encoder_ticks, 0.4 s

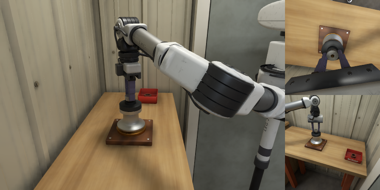R joints -41 107 71 99 69 104 100, 703 -95 1005, 1 -1 -100, -29 96 -1, 35. Torso joints 526. Camera 679 551 1249, -3 -93 -35, -100 3 -1
1577,3268,2860,3175,2838,3235,3188,35,526

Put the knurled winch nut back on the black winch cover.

1581,3267,2859,3175,2842,3239,3763,25,526
